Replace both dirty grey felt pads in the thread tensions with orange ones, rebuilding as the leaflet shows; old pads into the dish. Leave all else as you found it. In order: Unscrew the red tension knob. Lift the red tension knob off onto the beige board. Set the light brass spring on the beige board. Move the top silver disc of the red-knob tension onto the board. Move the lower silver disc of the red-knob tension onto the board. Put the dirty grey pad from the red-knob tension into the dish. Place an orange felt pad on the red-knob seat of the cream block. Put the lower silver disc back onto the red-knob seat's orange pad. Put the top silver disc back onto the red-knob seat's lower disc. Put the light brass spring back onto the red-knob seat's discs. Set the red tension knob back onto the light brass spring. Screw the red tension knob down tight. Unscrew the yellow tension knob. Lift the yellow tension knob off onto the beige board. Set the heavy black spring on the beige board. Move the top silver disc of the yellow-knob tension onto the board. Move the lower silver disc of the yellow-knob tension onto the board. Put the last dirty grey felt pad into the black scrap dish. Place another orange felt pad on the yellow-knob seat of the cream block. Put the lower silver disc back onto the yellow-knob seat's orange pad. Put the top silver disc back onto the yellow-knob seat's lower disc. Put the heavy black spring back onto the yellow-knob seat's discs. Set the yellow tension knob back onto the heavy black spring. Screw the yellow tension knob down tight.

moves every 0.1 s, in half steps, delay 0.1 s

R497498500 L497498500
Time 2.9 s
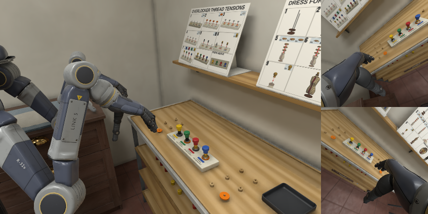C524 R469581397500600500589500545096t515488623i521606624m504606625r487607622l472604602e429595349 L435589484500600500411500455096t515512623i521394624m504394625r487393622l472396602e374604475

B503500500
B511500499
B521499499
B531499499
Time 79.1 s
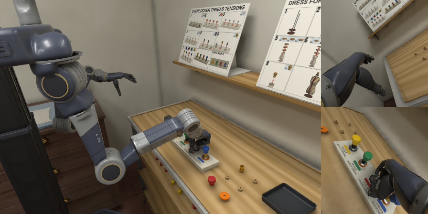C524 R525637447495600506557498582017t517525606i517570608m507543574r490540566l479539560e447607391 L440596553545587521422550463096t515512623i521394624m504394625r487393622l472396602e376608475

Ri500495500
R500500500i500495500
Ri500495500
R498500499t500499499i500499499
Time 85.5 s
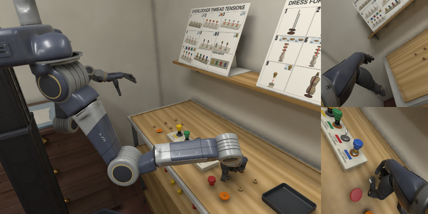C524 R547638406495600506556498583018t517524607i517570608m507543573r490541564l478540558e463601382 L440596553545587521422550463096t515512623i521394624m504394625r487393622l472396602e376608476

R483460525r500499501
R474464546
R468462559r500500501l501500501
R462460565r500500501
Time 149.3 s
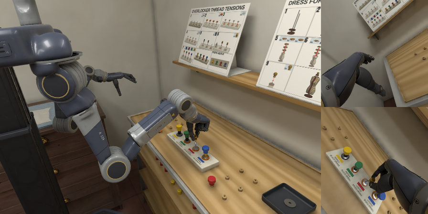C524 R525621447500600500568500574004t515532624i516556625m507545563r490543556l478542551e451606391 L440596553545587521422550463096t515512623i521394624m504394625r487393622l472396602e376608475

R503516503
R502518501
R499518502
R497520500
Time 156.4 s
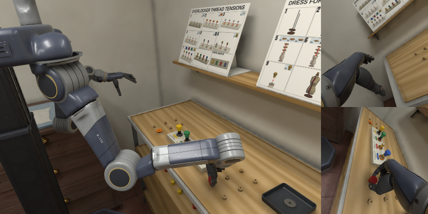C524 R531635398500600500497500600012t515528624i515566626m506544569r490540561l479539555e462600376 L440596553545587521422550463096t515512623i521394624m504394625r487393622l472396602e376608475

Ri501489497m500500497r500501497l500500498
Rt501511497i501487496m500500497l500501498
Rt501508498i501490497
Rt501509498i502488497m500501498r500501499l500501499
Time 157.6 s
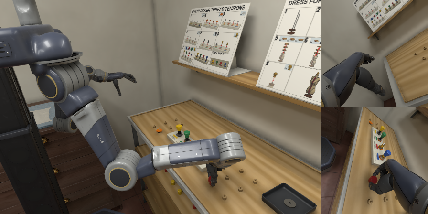C524 R531635398500600500496500600012t515528624i515565626m506545562r490543556l478542551e462599376 L440596553545587521422550463096t515512623i521394624m504394625r487393622l472396602e376608475

R498494499
R498488499
R498478499
R499472502500498500500
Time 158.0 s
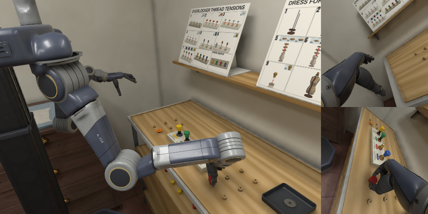C524 R531633398500600500497500600012t515528624i515565626m506545562r490543556l478542551e463599376 L440596553545587521422550463096t515512623i521394624m504394625r487393622l472396602e376608475

R497470516500490500500t502514496i503483495
R494468532500480500500t501509498i502489497
R493464544500472500500t501507498i501490497
R491462553500468500500i501490498m500500501
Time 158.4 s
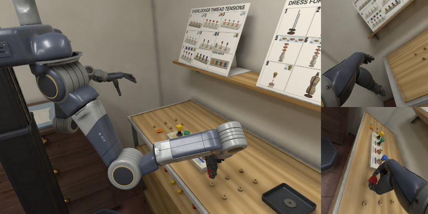C524 R531626403500600500486500599012t515528624i515565626m506545562r490543556l478542551e467597376 L440596553545587521422550463096t515512623i521394624m504394625r487393622l472396602e376608475

R490462557500466500500i501491498r500500501
R490462557500466500500t501509498e535478509
R490462557502466501500e537472500
R490464557502466501500t501510498i501490497e539466494
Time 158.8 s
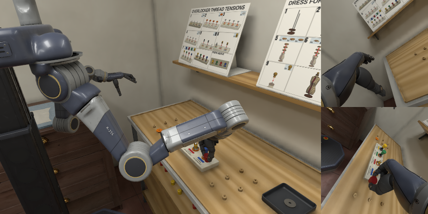C524 R529619414500600499464501593013t515527624i515565626m506545563r490543556l478542551e473594378 L440596553545587521422550463096t515512623i521394624m504394625r487393622l472396602e376608475

R490476560500466500500e539464497
R491488563501466498500t501511497i502488497e537464503
R489496567503466500500t501513497i502487497r500500499e539462510
R488500566502468501500t501515496i502485496e537464524
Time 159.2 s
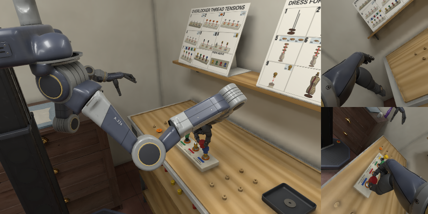C524 R527614429500600500438501578013t515527624i515565626m506545563r490543557l478542551e484584379 L440596553545587521422550463096t515512623i521394624m504394625r487393622l472396602e376608475

R489508565500468500500t502516496i503483495e531472540
R490516560500466500500t502518495i503482494
R492516546500466500500t501513497i502487496
R494512532501468498500t502514496i502485495
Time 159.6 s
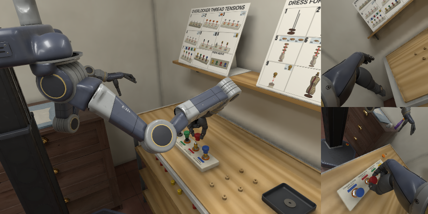C524 R525617443499600499420500559012t515528624i515564626m506545563r490543556l478542551e490578388 L440596553545587521422550463096t515512623i521394624m504394625r487393622l472396602e376608475

R496508517501480498500t502513497i502487496m500500499
R498504506500492500500t501508498i501492498
R497502500500496500500m500501500
R498500499m500500501
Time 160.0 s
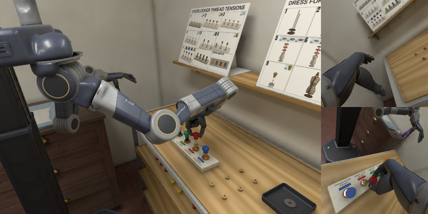C524 R525618447500600499412500548013t515527624i515565626m506545562r490543556l478542551e491576392 L440596553545587521422550463096t515512623i521394624m504394625r487393622l472396602e376608475

Rt501509498
hold
hold
R497508497
R494516495
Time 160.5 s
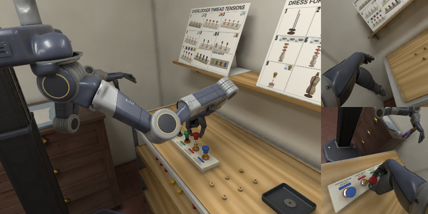C524 R525618447500600500412500548013t515527624i515565626m506545563r490543556l478542551e491576392 L440596553545587521422550463096t515512623i521394624m504394625r487393622l472396602e376608475

R495518496
R498516499
R498514499
R497510500
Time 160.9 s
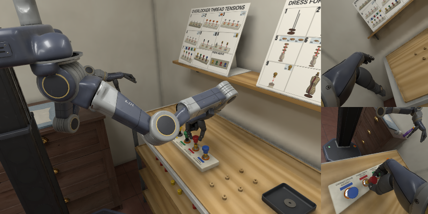C524 R525622446500600499412500548013t515527624i515565626m506545563r490543556l478542551e490577392 L440596553545587521422550463096t515512623i521394624m504394625r487393622l472396602e376608475

hold
hold
Rr500500501
Rt500508498
R500498500501502498500
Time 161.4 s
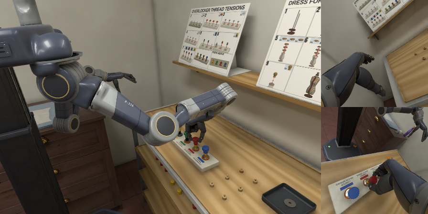C524 R524624446500600499412500548013t516527624i515565626m506545563r490543557l478542551e490578392 L440596553545587521422550463096t515512623i521394624m504394625r487393622l472396602e376608475

R502500501501512498500
R502500504500528500500t500509498i501490497
R502500504500560500500t500511498i501488497r500500499
R502500501501590498500t500512497i502486496
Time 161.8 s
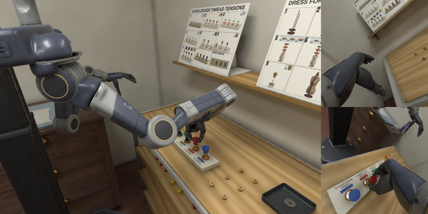C524 R524624446500600499426501568012t517528624i515565626m506545563r490543557l478542551e486582388 L440596553545587521422550463096t515512623i521394624m504394625r487393622l472396602e376608475

R502500501501604498500t499514496i502485495e428568451
R502500501501608498500t499515496i502483495
R503500500501608498500t500517495i503481494m500500499
R503500500501608498500i503482494
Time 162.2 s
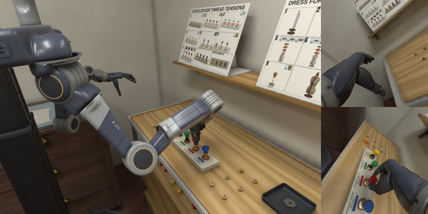C524 R524624447500600499487501599012t516528624i515565626m506545563r490543556l478542551e474594381 L440596553545587521422550463096t515512623i521394624m504394625r487393622l472396602e376609476

R503500500501608498500
R501500498501608498500t500517495
R501500498500606500500
R501500496500606500500
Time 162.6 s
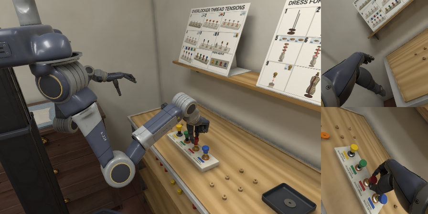C524 R524624447500600500564500577012t515528624i516564626m506545562r490543556l478542551e455604383 L440596553545587521422550463096t515512623i521394624m504394625r487393622l472396602e376609476

R501500496498606499500
R500500497498606499500
R498500496501606498500e534488532
R500500494501606498500
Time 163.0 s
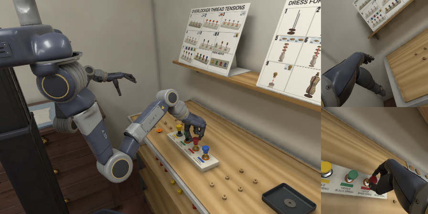C524 R525624447499600500600501508011t515528624i516565626m506545562r490543556l478542551e451606390 L440596553545587521422550463096t515512623i521394624m504394625r487393622l472396602e376609476

R498500496498606499500
R498500496499602502500
R497500497499576502500
R495500496500548500500
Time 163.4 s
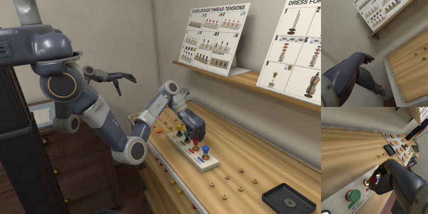C524 R525624447500600500577500436012t515528624i516565626m506545562r490543556l478542551e462601401 L440596553545587521422550463096t515512623i521394624m504394625r487393622l472396602e376608475

R495500496500534500500
R497500497499532502500
R498498499502532501500e491492545
R497498497502532501500e466498563
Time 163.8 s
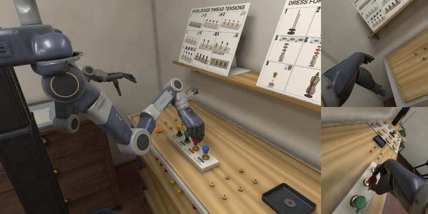C524 R525624447501600500556499417012t515528624i516565626m506545562r490543556l478542551e466597408 L440596553545587521422550463096t515512623i521394624m504394625r487393622l472396602e376608475

R497498497500536500500e462492575
R497498497500542500500e468480580
R497500497500546500500e477470578
R497500497500548500500e487462573
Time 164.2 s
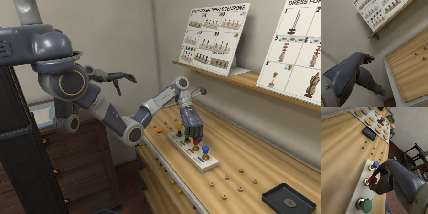C524 R525624447501600500524500403012t515528624i516565626m506545562r490543556l478542551e458594428 L440596553545587521422550463096t515512623i521394624m504394625r487393622l472396602e376608475

R497500497500550500500e497456568
R497500497502554501500e506444563
R496500499502550501500e514444551
R497500500500528500500
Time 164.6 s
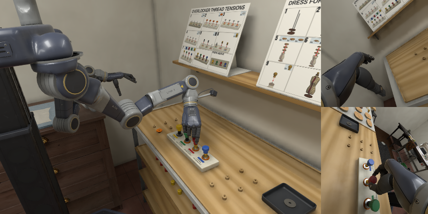C524 R525624447500600500489500401012t516528624i516565626m506545562r490543556l478542551e458586439 L440596553545587521422550463096t515512623i521394624m504394625r487393622l472396602e376608475

hold
Rt502517495
R497500500503500500500
hold
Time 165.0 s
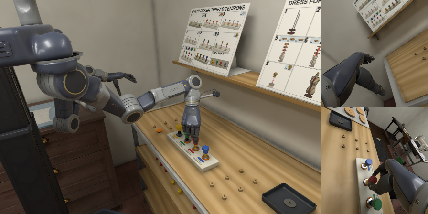C524 R525624447500600499481499402012t516528624i516565626m506545562r490543556l478542551e459582442 L440596553545587521422550463096t515512623i521394624m504394625r487393622l472396602e376608475

hold
R498498499500500500500
hold
hold
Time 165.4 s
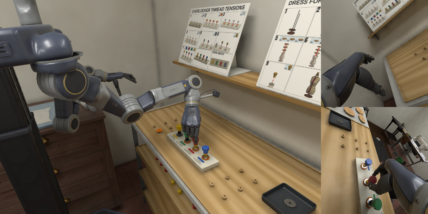C524 R525624447501600499481499402012t517528624i516565626m506545562r490543556l478542551e459582442 L440596553545587521422550463096t515512623i521394624m504394625r487393622l472396602e376608475

hold
R497500500503496500500t499513496i501486496
R497500500503494500500t500505499i501495499
R497498500502494501500t500499500i500501500
R499500502502488501500t500498500i500502500e489500506
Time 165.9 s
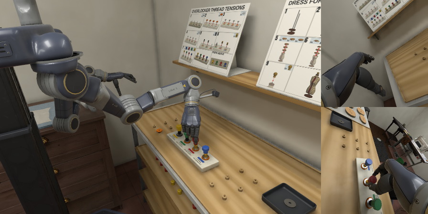C524 R525624447501600499483499401013t518527624i516566626m506545562r490543556l478542551e459582442 L440596553545587521422550463096t515512623i521394624m504394625r487393622l472396602e376608475

R500500500502454501500t499497500i500503500
R498500499503418500500t499496500i500503500e440556472
R500500497501402498500t499495500i500505499m500499505r500498503l500499504
R503498497500398500500t498496500m500499506r500499503l500499503
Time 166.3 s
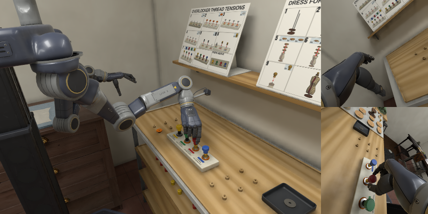C524 R524624447500600500526500403018t517524624i516570626m506545562r490543556l478542551e451588440 L440596553545587521422550463096t515512623i521394624m504394625r487393622l472396602e376608475

R501500498500400500500t498498500m500500506r500498507l501498506
R500500497500400500500i499500500m500500506r500500504l500499503
R500498497500400500500m500500506r500500504l500500503
R498498499501400498500r500500502l500500502
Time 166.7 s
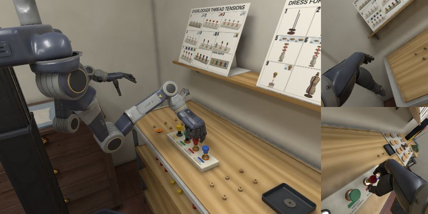C524 R525624447500600500591500458022t515521624i515573625m506544572r490541563l478540557e439603420 L440596553545587521422550463096t515512623i521394624m504394625r487393622l472396602e376608475

R498500499501400498500
R500500497500400500500r500500502
R500500497502400501500r500500502l501500501
R500500497502402501500
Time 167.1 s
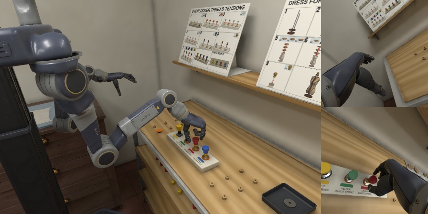C524 R524624447500600499597500524022t515521624i515573625m506544574r490541565l478539558e436607411 L440596553545587521422550463096t515512623i521394624m504394625r487393622l472396602e376608475

R501500496502402501500r500499501
R500500497502400501500
R501498498503400500500
R501498498503400500500
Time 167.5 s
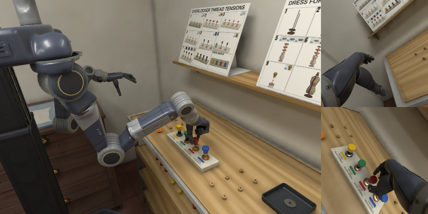C524 R525624447500600499554501584022t515521624i515573625m506544574r490540566l479540559e444606411 L440596553545587521422550463096t515512623i521394624m504394625r487393622l472396602e376608475

R500498497500398500500
R500498497500398500500
R500498497500400500500
R498498499500404500500e576450510
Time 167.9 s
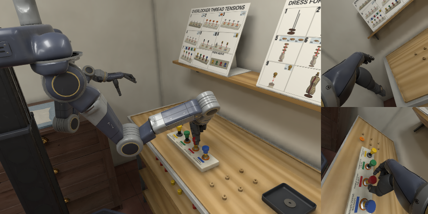C524 R525624447501600500469500595022t515521624i515573625m506544574r490540566l479540559e465596413 L440596553545587521422550463096t515512623i521394624m504394625r487393622l472396602e376608475

R498496499500422500500
R500496500500440500500e550468482
R498498499500448500500e552474455
R497500497500448500500e550470451
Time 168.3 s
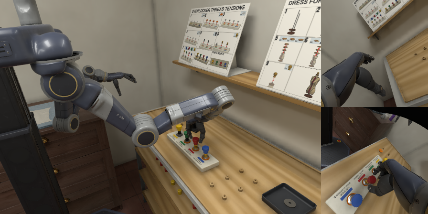C524 R525624447501600500429500571022t515521624i515573625m506544574r490540566l479540559e475590413 L440596553545587521422550463096t515512623i521394624m504394625r487393622l472396602e376608475

R498500499500446500500e552460461
R498500499500450500500e546456474
R500500497500472500500
R498498499502492501500
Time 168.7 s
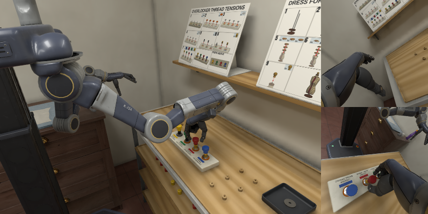C524 R525624447501600500408501539022t515521624i515573625m506544574r490540566l479540559e486581404 L440596553545587521422550463096t515512623i521394624m504394625r487393622l472396602e376608475

hold
R497498500500500500500
Rt500505500i500495500
R498500499500502500500
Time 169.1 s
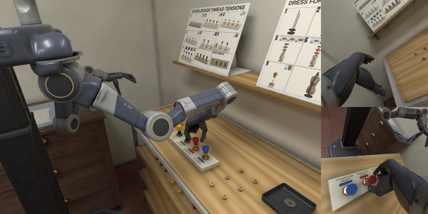C524 R525624447500600500408500538022t515521624i515573625m506544574r490540566l479540559e486581404 L440596553545587521422550463096t515512623i521394624m504394625r487393622l472396602e376608475

R498500499500504500500
R498500499500506500500t500504500i500495500
R498498499t500504500i500495500
R498498499500504500500i500495500
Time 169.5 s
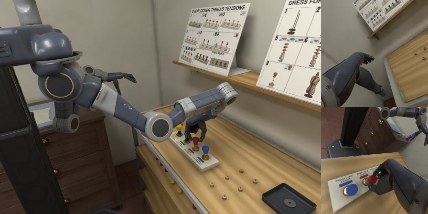C524 R525624447500600500409500541014t515527624i515567626m507544574r490540566l479540559e486581404 L440596553545587521422550463096t515512623i521394624m504394625r487393622l472396602e376608475

R498498499500506500500t500503499i501496499
Rt501510497i502490497m500500498r500500497l500500498
R498500499500506500500t501516495i502484494m500500497
R498498499500518500500i502483494m500500497r500500497l500500497
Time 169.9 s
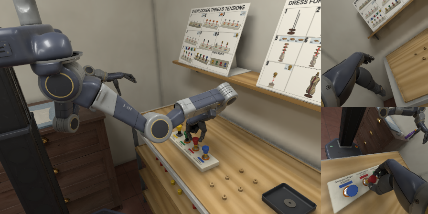C524 R525624447500600500411500545012t515528624i515566625m507544572r490540564l479540558e485582403 L440596553545587521422550463096t515512623i521394624m504394625r487393622l472396602e376608475

R498498499501534498500t501516496i502483495m500500497r500500497
R497498500501556498500t502516495m500500497l501501498
R497498500500578500500m500500497r500500497l501501498
R498498499500594500500m500500497r500500497l500501498
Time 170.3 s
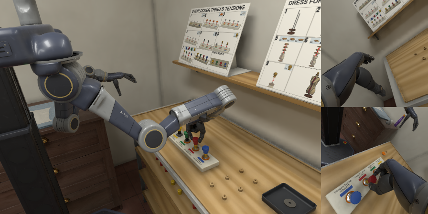C524 R525624447500600500430500572012t515528624i515565625m507544569r490540561l479540555e481588401 L440596553545587521422550463096t515512623i521394624m504394625r487393622l472396602e376608475

R498498499500604500500
R497498500500608500500m500500497r500501497l500500498
R497498500500608500500
R497498500500608500500m500500497l500501498
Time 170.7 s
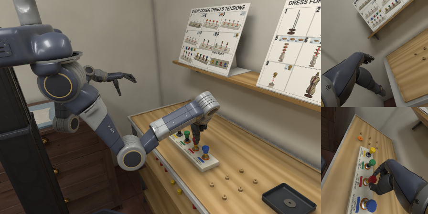C524 R525624447500600500513500599012t515528624i515565625m507544565r491541558l479541553e459603397 L440596553545587521422550463096t515512623i521394624m504394625r487393622l472396602e376608475

R497498500500608500500m500501498r499501499
R497498500500606500500
R497500500498606499500
R497500500498604499500r500501499l500500499
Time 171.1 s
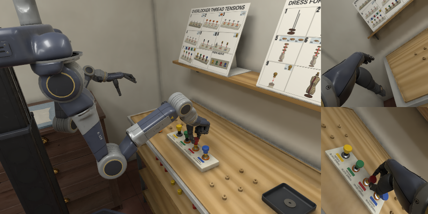C524 R525624447500600500582500557012t515528624i515565625m507545563r490542557l478542551e444608397 L440596553545587521422550463096t515512623i521394624m504394625r487393622l472396602e376608475

R497498500500604500500
R499500502499606502500
R499500502497606500500
R499498502497608500500
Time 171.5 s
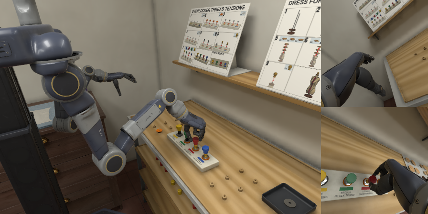C524 R525624447500600501600500491012t515528624i515565625m507545563r490542556l478542551e444607400 L440596553545587521422550463096t515512623i521394624m504394625r487393622l472396602e376608475

R499498502499610502500
R499498502499608502500e561460571
R499498502497604500500
R500498500497586500500t504517496r500501500e535456573
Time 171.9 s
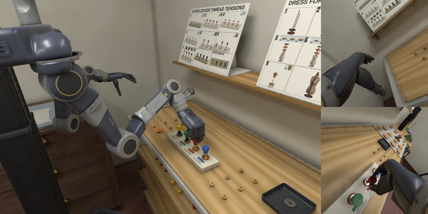C524 R525624447501600501561500421012t514528624i515565625m507545563r490542556l478542551e455601413 L440596553545587521422550463096t515512623i521394624m504394625r487393622l472396602e376608475

R500496500499566502500e506460579
R500496500500558503500e492456586
R499498502500556503500t506518495i502485495e495448583
R499498502499558502500e505438573
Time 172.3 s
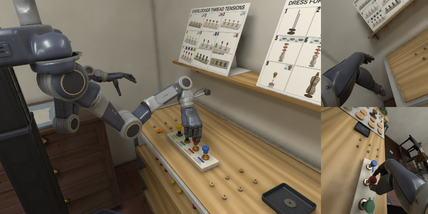C524 R525624446501600500513500401012t513527624i515564625m507545563r490543556l478542551e457593430 L440596553545587521422550463096t515512623i521394624m504394625r487393622l472396602e376608475

R499498502499554502500e514436560
R497498503500532500500
R499498502500510500500
hold
